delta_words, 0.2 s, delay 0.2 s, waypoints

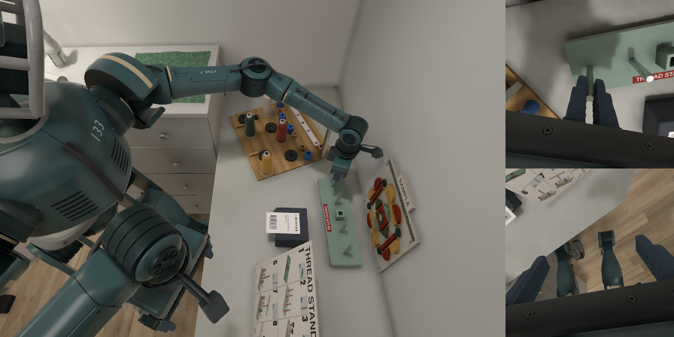R -123 484 104, 0 100 0, -41 0 -91, 110. L 246 763 499, 0 100 -1, -41 -1 -91, 9. Base. Camera 858, -3 82 57, 100 4 0

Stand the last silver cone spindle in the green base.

R right 0 L down 11 tipaway 0 close 3 B500500500
